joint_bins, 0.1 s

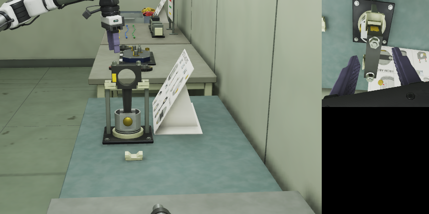R joints -75 102 75 91 81 101 142, 722 251 347, 8 4 -100, -33 94 1, 50. Torso joints 668. Base. Camera 778 -1414 641, 7 95 -30, 100 -7 0

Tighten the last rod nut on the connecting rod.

125 131 123 132 131 124 126 154 128 128 128 128
